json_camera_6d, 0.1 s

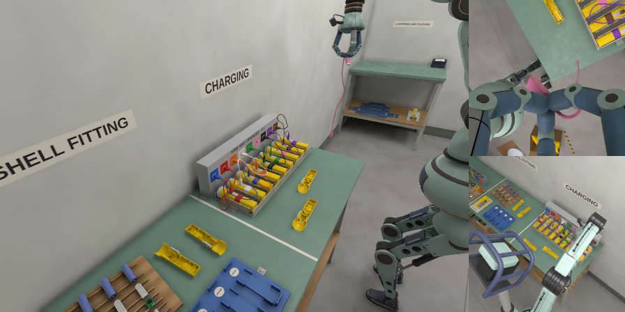R 435 -381 944, 0 96 29, 12 -29 95, 0, tips 0 -6 131, 8 4 133, -8 4 133. Base. Camera 679, -4 -85 -53
{"arm": {"position": [0.435, -0.381, 0.944], "rotation": [-0.992, -0.037, 0.117, 0.123, -0.288, 0.950], "gripper": 0.000, "thumb": [0.000, -0.006, 0.131], "index": [0.008, 0.004, 0.133], "middle": [-0.008, 0.004, 0.133]}, "base": [0.000, 0.000, 0.000]}

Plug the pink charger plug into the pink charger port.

{"arm": {"position": [0.440, -0.379, 0.944], "rotation": [-0.985, 0.113, -0.128, -0.158, -0.316, 0.935], "gripper": 0.000, "thumb": [0.000, 0.002, 0.125], "index": [-0.007, -0.004, 0.121], "middle": [0.006, -0.003, 0.122]}, "base": [0.000, 0.000, 0.000]}
